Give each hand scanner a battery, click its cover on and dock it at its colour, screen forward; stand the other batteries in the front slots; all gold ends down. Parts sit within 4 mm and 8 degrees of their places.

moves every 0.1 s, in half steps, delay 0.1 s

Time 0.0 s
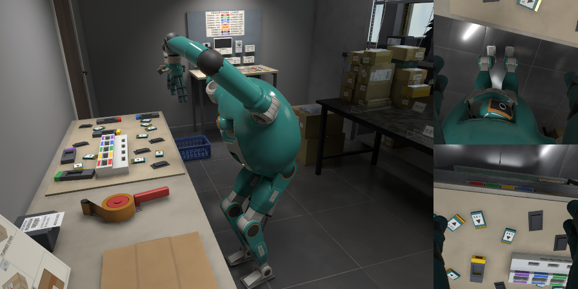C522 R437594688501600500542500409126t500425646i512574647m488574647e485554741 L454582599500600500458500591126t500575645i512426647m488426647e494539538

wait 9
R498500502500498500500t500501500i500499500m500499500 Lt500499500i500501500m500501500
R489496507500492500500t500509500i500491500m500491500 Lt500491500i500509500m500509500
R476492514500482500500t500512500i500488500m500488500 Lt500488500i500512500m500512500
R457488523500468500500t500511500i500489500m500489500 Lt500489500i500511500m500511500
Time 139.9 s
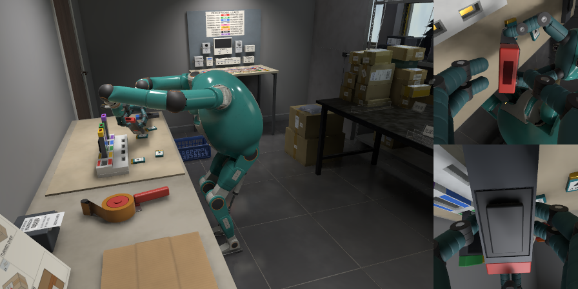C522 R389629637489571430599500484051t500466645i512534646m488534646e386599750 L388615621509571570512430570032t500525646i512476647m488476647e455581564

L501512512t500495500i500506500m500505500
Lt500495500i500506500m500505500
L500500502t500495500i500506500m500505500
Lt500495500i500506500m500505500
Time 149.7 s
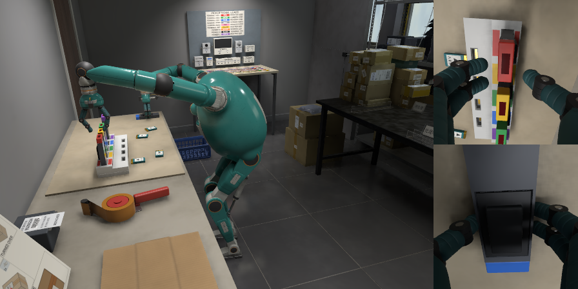C522 R380652762500600500525500403052t500465645i512534647m488534647e437587809 L372604560503600499404502473038t500528645i512473646m488473647e443563566

R499480490496496500500 L504494533508518501500e506490499
R501458472492484499500 L507488561516532502500
R503442452486474500500 L513486588524546505500
R502430426478462502500 L515486606527556509500
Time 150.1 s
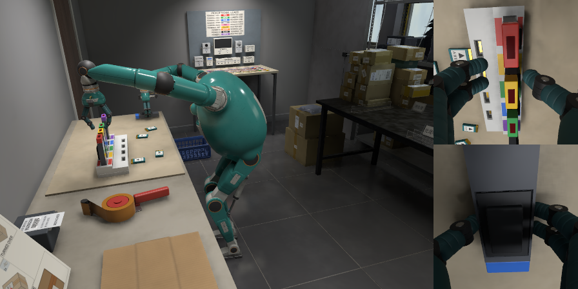C522 R380646758501600495533495406052t500465645i512534647m488534647e437585808 L374602570502600507400503492038t500528645i512473646m488473647e445562565

R504428408474450503500 L516490614529562513500
R503428400471446507500 L515496620530564517500
R503434396469446511500 L517498621532562520500e511506489
R504446392466448514500 L517500621530560521500
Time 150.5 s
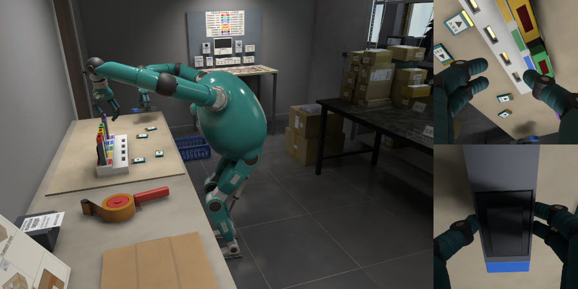C522 R381630734502596473568479430051t500465645i512534647m488534647e430585803 L377600599499595530410486541038t500528645i512473646m488473647e448563563

R506462386468448517500 L515500622529560525500
R505480382468450519500 L515504622529560529500
R505494378468452521500 L515506620531556534500
R506502376465452524500 L515514618530554537500e494516497
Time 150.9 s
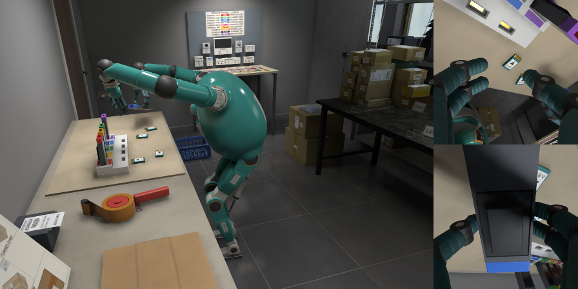C522 R381624708504587451591477467051t500465645i512534646m488534647e421591795 L381600625497586550441458569038t500528645i512473646m488473647e447566562

R506508376465454528500e463544456 L516522614528554539500
R504512386469460529500 L515532606526548539500
R503516398471464527500 L512538594524540537500
R502514424478474522500 L507532565517528528500
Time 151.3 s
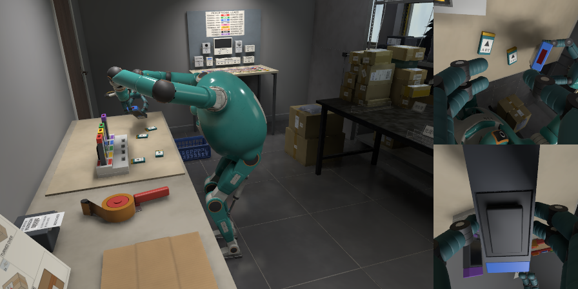C522 R382627683506575434600493501051t500465645i512534646m488534647e414601785 L384606649495574567483434573038t500528645i512473646m488473647e444572562

R501510454486486515500 L504520541512518519500
R500504480493494507500 L504510521
L501504506502502502500
hold
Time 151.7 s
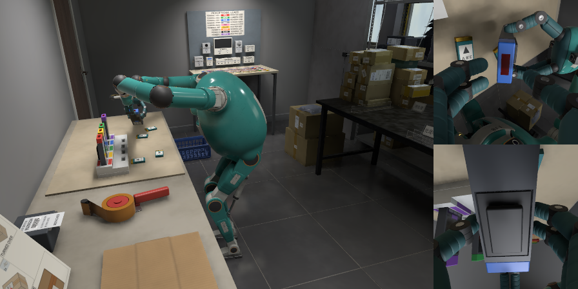C522 R382628676506570429600501509051t500465645i512534646m488534647e412604782 L385609654495570571495429570038t500528645i512473646m488473647e442574562

hold
L500508504502500502500
L497516510
L498524520500500502500
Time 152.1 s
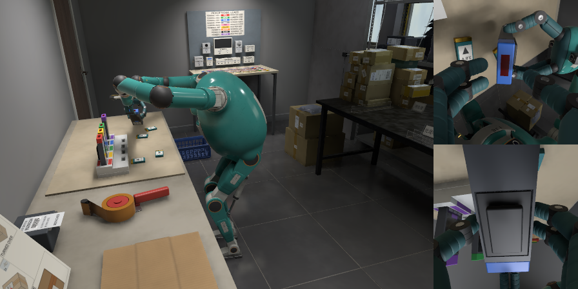C522 R382628676505570429600501508051t500465645i512534646m488534647e412604782 L384611655494570571495428570038t500528645i512473646m488473647e442575562

L497530528t500496500i500504500m500504500
L497528528t500495500i500505500m500505500
L498522522t500495500m500505500
L501512512t500495500i500505500m500505500
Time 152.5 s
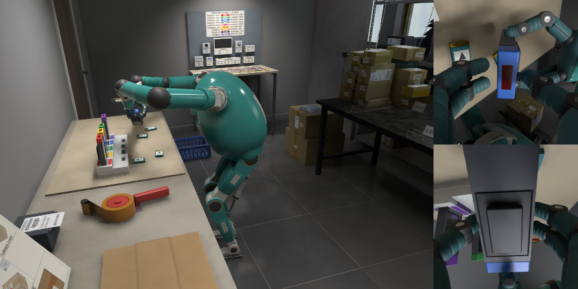C522 R382628676505570429600501508051t500465645i512534646m488534647e412604782 L384616661494570571496429570029t500524645i512477646m488477647e438577565

Lt500495500i500505500m500505500
L500500500t500495500i500505500m500505500
Lt500495500i500505500m500505500
Lt500495500i500505500m500505500
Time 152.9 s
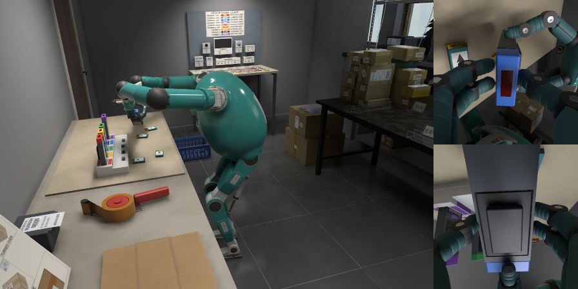C522 R382628676505570429600501508051t500465645i512534646m488534647e412604782 L384617661494570571496429570020t500519645i512482646m488482647e438577565

Lt500501500i500505500m500501500
Lt500493497i500504498m500505498
Lt500481491i500512494m500514494
Rt500526492i500480495m500480495 Lt500470484i500520490m500522490
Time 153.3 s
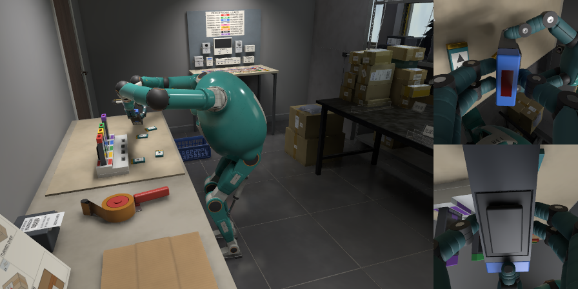C522 R382628676505570429600501508051t500465645i512534646m488534647e412604782 L384617661494570571496429570017t500518646i512484647m488484647e438577565

Rt500509498i500493499m500493499 Lt500469483i500522490m500523489
R502498502t500499500i500501500m500501500 Lt500471484
R501494506t500498500i500502500m500502500
R499490512t500497500i500503500m500503500 L500498498500498500500m500524489
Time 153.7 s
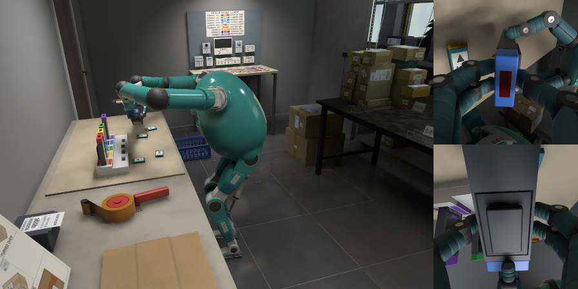C522 R382628676505570429600501508055t500463645i512535647m488535647e412604782 L384617661494570571496429570015t500516645i512484646m488484646e438577565

R500480522t500497500i500504500m500504500 L497492492497492492500
R500472534502500500500t500495500i500505500m500505500 L494482485492482483500
R508466553510502499500t500497500 L489470473483466468500
R518464572516502500500 L484460460475450457500e500442522
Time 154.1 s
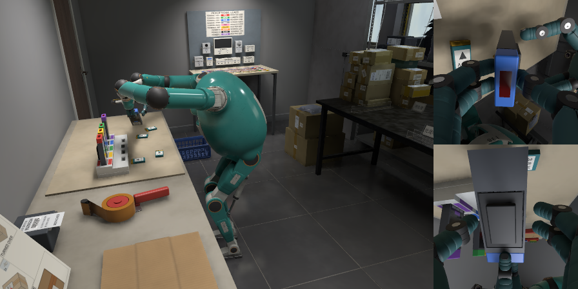C522 R383622684505573431600500508064t500458645i512540647m488540647e415600787 L382614658494576565476436573015t500516645i512484646m488484646e438573566

R532468590524502501500 L481452450469436450500
R541478603532504500500 L480452445465426450500
R546488610538504498500 L476464441465420454500
R548494610538504498500 L475474437464418460500
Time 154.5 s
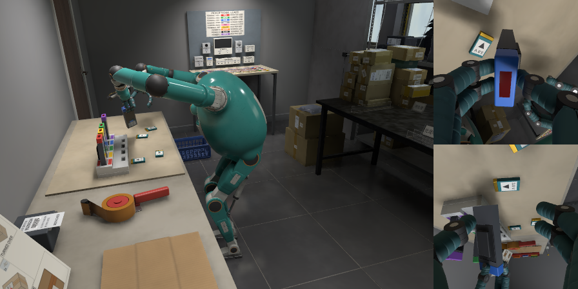C522 R391617706504586449600499505065t500458645i512541647m488541647e424589798 L378605645496591542423471557015t500516645i512484646m488484646e437561573

R548498612538506500500 L475488431463414468500e494458536
R548500612538506500500 L475496431463414474500e492462537
R548506612538506500500 L477504435464418480500e490472535
R547514608538504500500 L478508443467426486500
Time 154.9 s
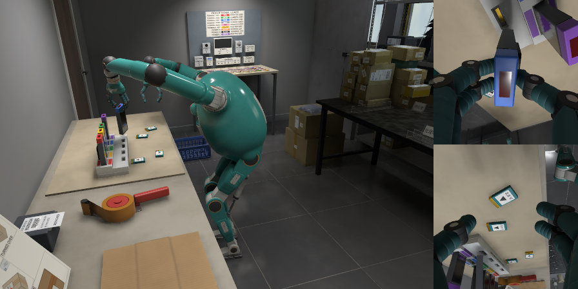C522 R402617731501597474600499500065t500458645i512541647m488541647e438581808 L373604630499599514400498503015t500516644i512484646m488484646e435553581

R543524599536504502500 L482510458475444493500
R537530587532504501500 L489506475484466498500
R527528561524504501500 L495502487492484499500
R516520538516502500500
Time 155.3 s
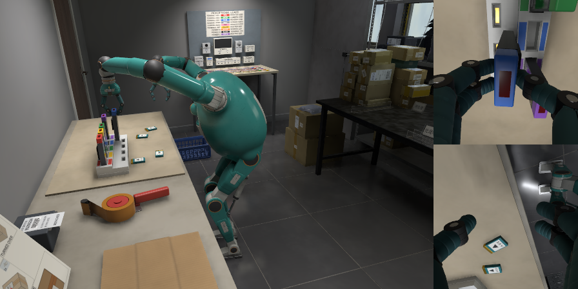C522 R410622748500600495600500497065t500458645i512541647m488541647e450576813 L370606623500600501403500474015t500516644i512484646m488484646e433552584

R508510517
hold
R500500500
hold
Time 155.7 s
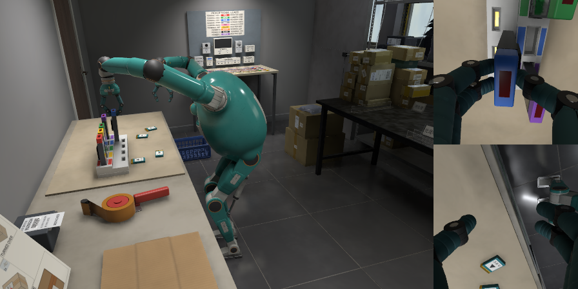C522 R411624752500600500600500497065t500458645i512541647m488541647e451576814 L370606623500600500404500474015t500516644i512484646m488484646e433552584

L498498500
L487500495
L473500489
L458500483500500498500
L448500478
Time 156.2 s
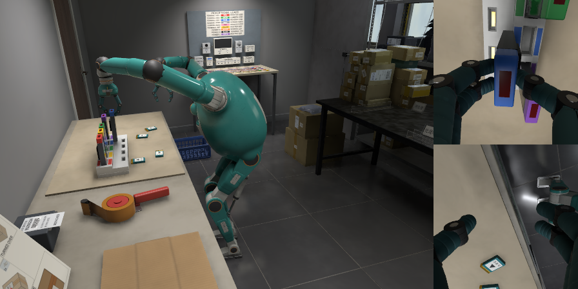C522 R411624752500600500600500497065t500458645i512541647m488541647e451576814 L366606622501600500404501474015t500516644i512484646m488484646e430553587

L452502481502500498500
L464502484
L481508492
L494516497
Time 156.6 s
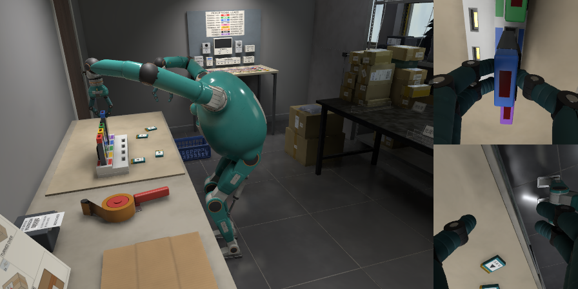C522 R411624752500600500600500497065t500458645i512541647m488541647e451576814 L357607618502600502404503474015t500516644i512484646m488484646e425557592

L500528500
L502538500
L502538500
L502526500
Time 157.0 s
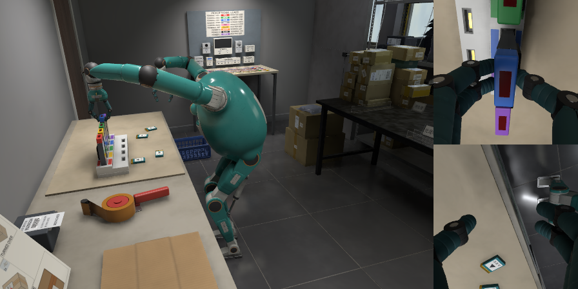C522 R411624752500600500600500497065t500458645i512541647m488541647e451576814 L357615618502600501404502474015t500516644i512484646m488484646e425560590

L500512500
hold
hold
hold
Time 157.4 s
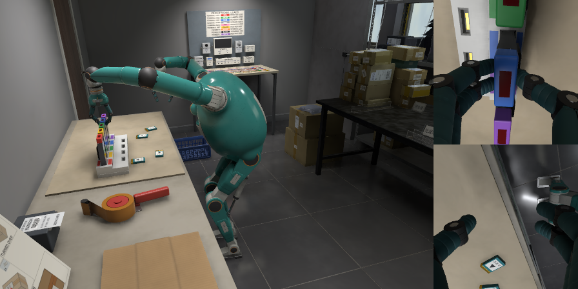C522 R411624752500600500600500497066t500458645i512541647m488541647e451576814 L357616618502600501404502474015t500516644i512484646m488484646e425560590

Rt500495502i500505501m500505501
Rt500485503i500516502m500516502
Rt500476502i500526501m500526501
Rt500473499i500527499m500527499
Ri500519498m500519498
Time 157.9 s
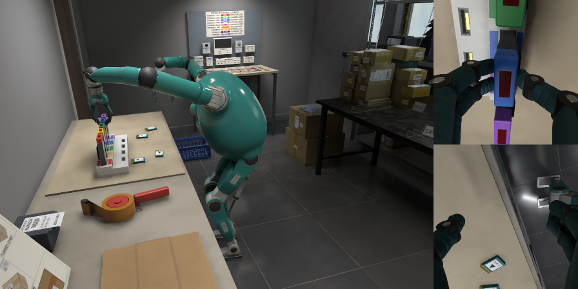C522 R411624752500600500600500497120t500431647i512568648m488568648e451576814 L357616618502600501404502474015t500516644i512484646m488484646e425560590

Rt500490498
Rt500496499
hold
Rt500504500i500496500m500496500 L502500500500500498500t500479490i500517493m500519492
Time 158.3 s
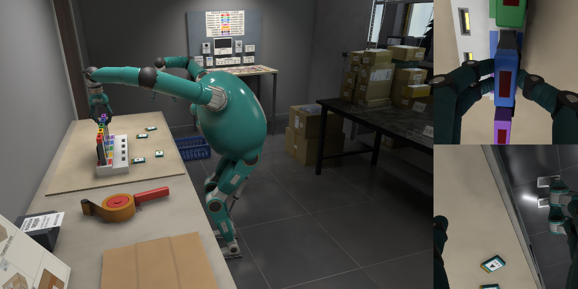C522 R411624752500600500600500497126t500425646i512574647m488574647e451576814 L357616618502600501404502474015t500516644i512484646m488484646e425560590

R499496492500492500500t500512500i500488500m500488500 Lt500492497i500506498m500507498
R494494481500482500500 L500498500t500501500i500499500m500499500
R490490465500468500500t500510499i500490499m500490499 L498490500t500502500i500498500m500498500
R485486450500454502500t500507499i500490499m500490499e441512471 L498480500t500503500i500497500m500497500
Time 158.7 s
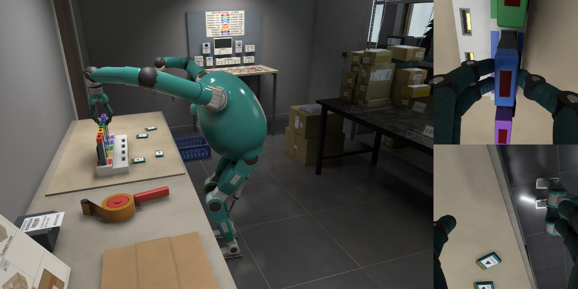C522 R410623748501600500600499510108t500437646i512562647m488562647e446578812 L357616618503600501404503474019t500518645i512482646m488482647e425560590

R482486440500444502500t500506500i500489500m500489500 L498458500t500503500i500496500m500496500
R483490438502440500500t500505500i500488500m500488500 L498444500t500500499i500499500m500500499
R481496436502438500500t500506500i500487499m500488499 L500448500t500499500i500501500m500500499
R481498434500440500500t500507500i500488495m500488495 L500460500t500499500i500501500m500501500
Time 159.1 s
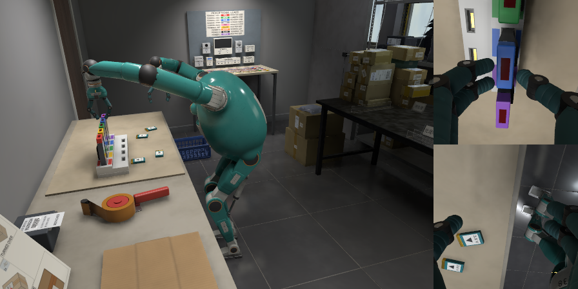C522 R406621735500600500586500552087t500444646i512548646m488548647e430582802 L357605618503600502404503474022t500520645i512480646m488481646e425557593

R481500434500440500500t500508500i500488489m500488489e445500448 L500478500t500501500m500499500
R481502436500440502500t500509500i500487486m500487486e452494444 Lt500501501
R483510438500438502500t500509496i500491489m500491489e459494449 L500498500m500499500
R484522442500438500500t500509492i500497494m500497494e465498454
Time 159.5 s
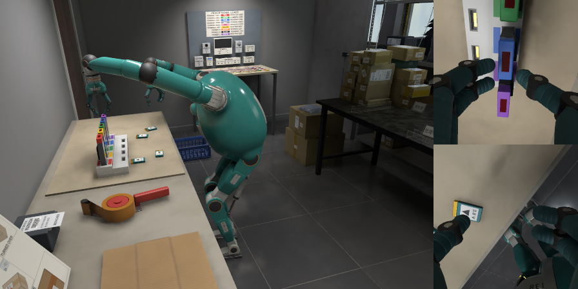C522 R402622721500600500554499584060t500455645i512531633m488532633e418582790 L357603618503600502404503474023t500520645i512481646m488480646e425556594

R486532448500440500500t500509489i500499498m500498498 Lt500501500i500499500
R487544454500440500500t500511488i500499499m500502500
R487548456498440502500t500511497i500495498m500496498
R487550456498438502500t500497503i500499500m500499500
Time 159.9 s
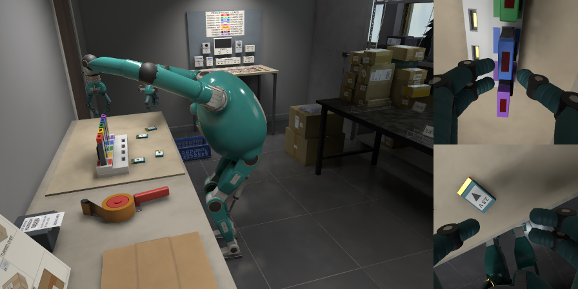C522 R398632709500600500506500600043t500469634i512529630m488530630e412587781 L357603618503600502404503474024t500521645i512480646m488480646e425556594

R487550454500438502500t500498500m500499500
R487550454500440500500t500500495
R488548458500442500500t500505496i500497499m500496499
R490544463500448502500t500512495i500491497m500491497
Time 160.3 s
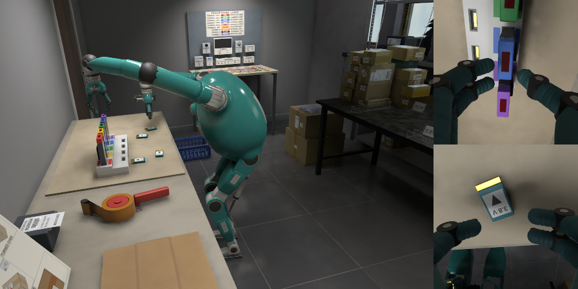C522 R395641700501600500467500594044t500468631i512529630m488529631e407594773 L357603618503600501404503474024t500521645i512480646m488480646e425556594

R493532473500462502500t500500499i500499500m500499500
R496518481500474500500t500498498i500504501m500504501
R497510492
hold
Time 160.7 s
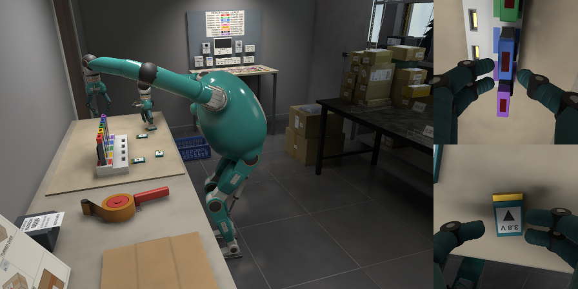C522 R394646696501600500448500585042t500469629i512529630m488529631e406598769 L357603618503600502404503474024t500521645i512480646m488480646e425556594

R500500500500500502500
hold
hold
R500502504
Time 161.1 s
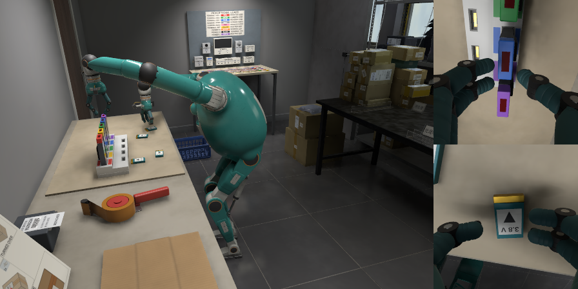C522 R394646696500600500448500585044t500469629i512530630m488530631e406598769 L357603618503600502404503474024t500521645i512480646m488480646e425556594

R497508506
R497524506
R500538504
R500538502498500498500
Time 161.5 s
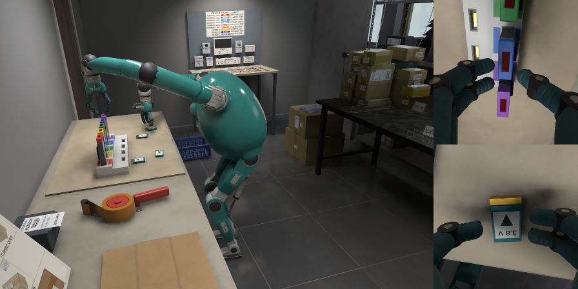C522 R394651697500600500448500585044t500469629i512530630m488530631e406600770 L357603618503600502404503474024t500521645i512480646m488480646e425556594

R500530500t500506500i500496500m500496500
R500518502500500500500t500507500i500495500m500495500
R500508500m500495500
Ri500495500m500495500
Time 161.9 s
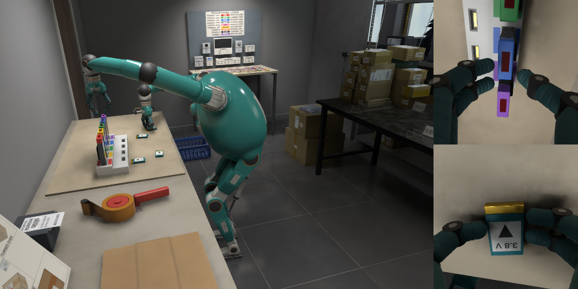C522 R394655697500600500448500585034t500475629i512526630m488525631e407603770 L357603618503600502404503474024t500521645i512480646m488480646e425556594

Rt500497500i500495500m500495500
Ri500500501m500499500
Rt500500499i500500499m500499499
Rt500503499i500499499m500499499
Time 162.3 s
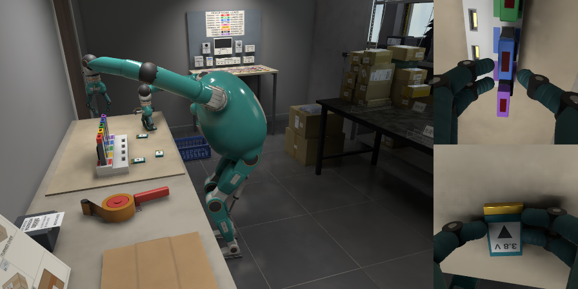C522 R394655697500600500448500585032t500474629i512523630m488523630e407603770 L357603618503600502404503474024t500521645i512480646m488480646e425556594

Rt500505499i500497499m500497499
Ri500496499m500496499
Rt500505499
Rt500506498i500495498m500495498
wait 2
R500492498500504500500 L508498505504512502500
R498480496496508500500 L519494510512526503500e517490474
R496464483490526499500 L536492518521546506500
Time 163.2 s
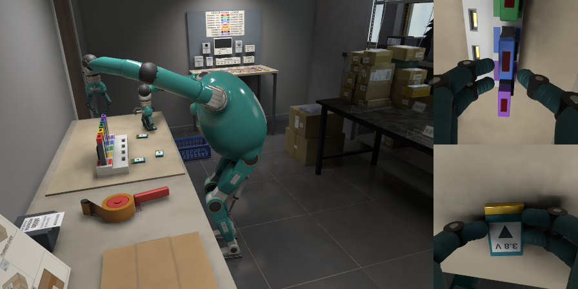C522 R394654697501600499450502587032t500474629i512523630m488523630e407602770 L358602619502600505402503483024t500521645i512480646m488480646e427555591

R493450471482546496500 L549492528529564509500
R491442457475566491500e498482500 L559498533534578516500
R490440449469582485500 L561504535538584524500
R488444442466590476500 L559520533537584530500
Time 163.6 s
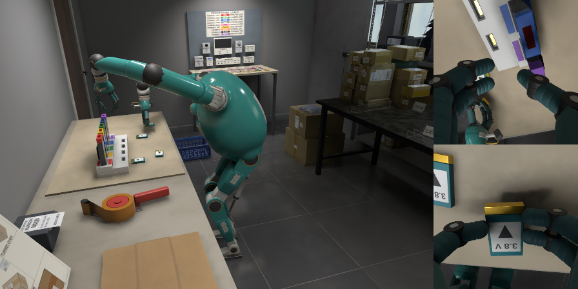C522 R392644690501599484486516598032t500474629i512523630m488523630e406599770 L368601625499597525405492529024t500521645i512480646m488480646e436558576

R487450438467590470500 L553536530538582534500e548542429
R485466432468588464500 L547552527538580540500
R484480428466588460500 L542560523537576548500
R482494424467584454500 L536564518533570550500
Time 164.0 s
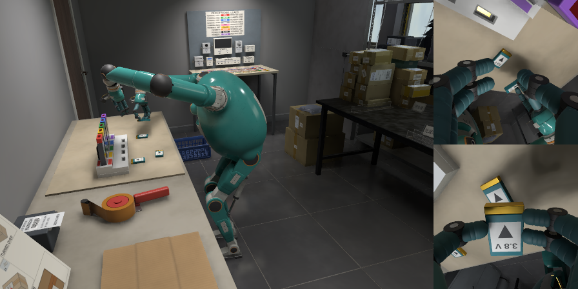C522 R389634673504590456561533572032t500474629i512523630m488523630e406602767 L381611633496584555451450572024t500521645i512480646m488480646e446569561

R482500422467580450500 L532556516529560547500
R484510426470572446500 L523542513522542537500
R485514434473562449500 L513526507514526524500
R489512453480546462500 L508512505507512513500
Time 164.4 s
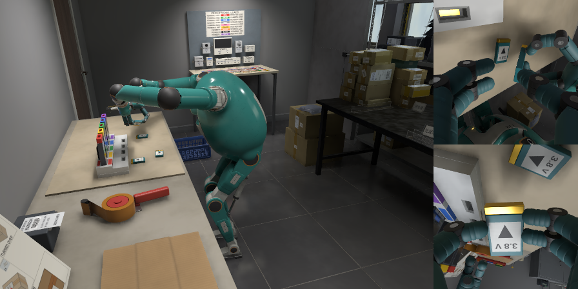C522 R385635656505576435597512522032t500474629i512523630m488523630e405611762 L386620636495572569492431572024t500521645i512480646m488480646e452577555

R493508469487528474500
R498504486493514487500
hold
hold
